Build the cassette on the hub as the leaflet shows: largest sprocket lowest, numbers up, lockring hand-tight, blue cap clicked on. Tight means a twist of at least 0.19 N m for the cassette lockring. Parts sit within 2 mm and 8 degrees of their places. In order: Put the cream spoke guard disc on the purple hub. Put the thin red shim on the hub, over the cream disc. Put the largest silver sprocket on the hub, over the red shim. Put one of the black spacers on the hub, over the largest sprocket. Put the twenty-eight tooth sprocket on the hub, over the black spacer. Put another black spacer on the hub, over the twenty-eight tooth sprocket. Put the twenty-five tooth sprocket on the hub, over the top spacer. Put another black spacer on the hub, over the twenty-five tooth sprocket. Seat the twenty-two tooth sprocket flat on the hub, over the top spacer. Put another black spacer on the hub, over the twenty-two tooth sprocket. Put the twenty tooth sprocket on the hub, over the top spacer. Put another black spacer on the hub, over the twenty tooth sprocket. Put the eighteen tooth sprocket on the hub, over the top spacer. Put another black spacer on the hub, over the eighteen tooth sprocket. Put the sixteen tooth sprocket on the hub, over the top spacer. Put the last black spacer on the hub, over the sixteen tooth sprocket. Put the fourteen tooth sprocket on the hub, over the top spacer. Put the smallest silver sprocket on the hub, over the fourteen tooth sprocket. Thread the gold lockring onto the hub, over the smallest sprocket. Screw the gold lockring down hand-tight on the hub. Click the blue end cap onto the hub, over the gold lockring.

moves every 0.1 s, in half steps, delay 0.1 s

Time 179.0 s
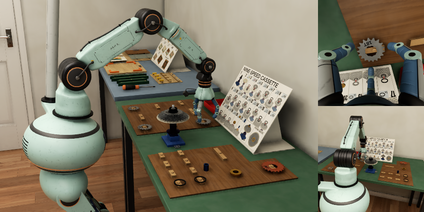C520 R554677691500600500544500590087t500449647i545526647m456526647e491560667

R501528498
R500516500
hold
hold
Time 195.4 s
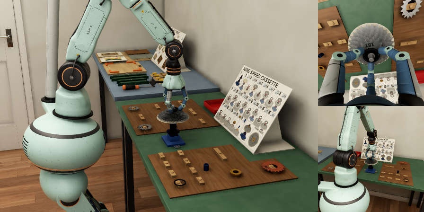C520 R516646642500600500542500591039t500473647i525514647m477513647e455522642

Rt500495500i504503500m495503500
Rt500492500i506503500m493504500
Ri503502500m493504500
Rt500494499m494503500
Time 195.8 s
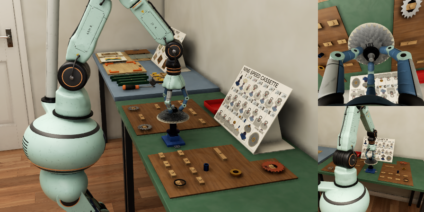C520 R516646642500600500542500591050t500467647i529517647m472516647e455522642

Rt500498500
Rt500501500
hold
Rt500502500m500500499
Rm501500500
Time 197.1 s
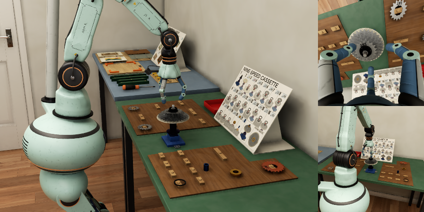C520 R508636651500600500551500586079t500452647i541523647m459524647e442517644

R439554561502518501500
R445570556502514501500
R452578551502512501500
R452582548502512501500
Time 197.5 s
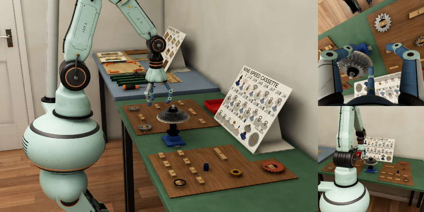C520 R496648664500600500562500578079t500452647i541523647m459524646e445519648

R453582547500512500500
R459580542500510500500
R467576535503508500500
R480562519503506500500
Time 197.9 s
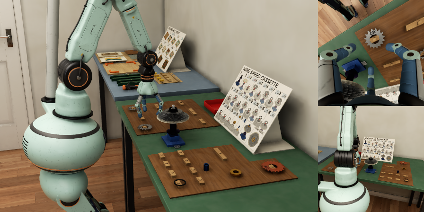C520 R486666674500600499568501573079t500452647i541523647m459524646e457525658

R491544508
R496522502
hold
R500502500
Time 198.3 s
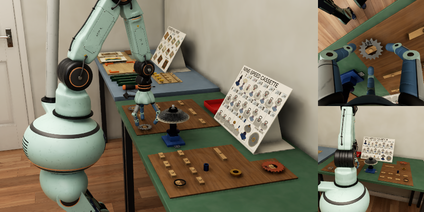C520 R484674676500600500570500572079t500452647i541523647m459524646e461529662

hold
R500502500
R500512500
R500524500
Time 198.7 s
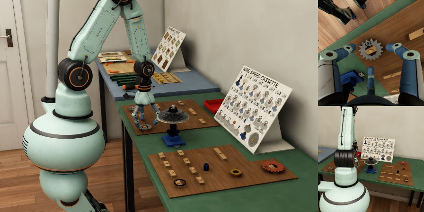C520 R484675676500600500570500572079t500452647i541523647m459524646e462530662

R501530498
R501528498
R500516500
hold
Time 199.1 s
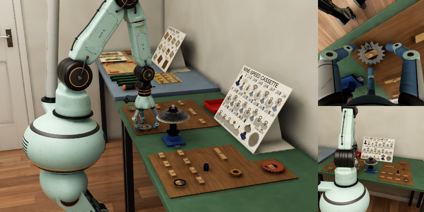C520 R485680675500600500570500572079t500452647i541523647m459524646e467534665

hold
Rt500505500i495498500m504498500
hold
Rt500505500m504498500
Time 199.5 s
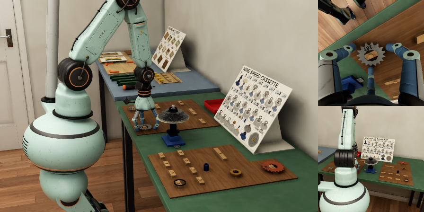C520 R484681676500600500570500572076t500454647i540523647m460523646e467534665

Rt500505500i495497500m504498500
Rt500505500i495497500m504498500
Rt500506500m504498500
Rt500501500i500499500m504497500
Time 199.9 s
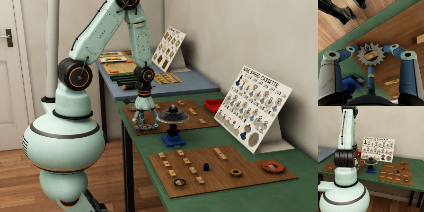C520 R484681676500600500570500572065t500460647i535520647m464521647e467534665

Rt500502499i497498499m502499500
Rt500503499i495497498m504498499
Rt500504499m503498499
hold
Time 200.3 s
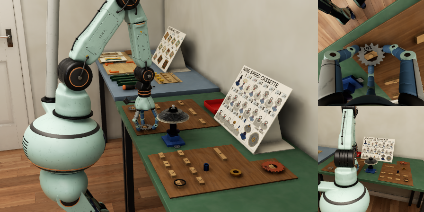C520 R484681676500600500570500572064t500460647i534520646m465520647e467534665

hold
R500486500
R500468500
R502446497500498500500
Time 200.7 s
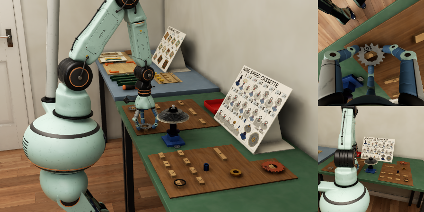C520 R485677676500600501570500572064t500460647i534520646m465520646e464531663

R508430493500496500500
R523422477500494500500
R539422460499492502500
R550422450499490502500
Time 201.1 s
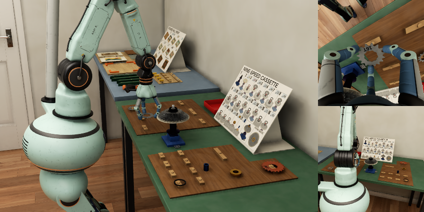C520 R489661671500600501566500575064t500460647i534520646m465520646e452522653

R551424448499490502500i497497500
R551424448500492500500
R552426447498492499500
R555432444497490498500
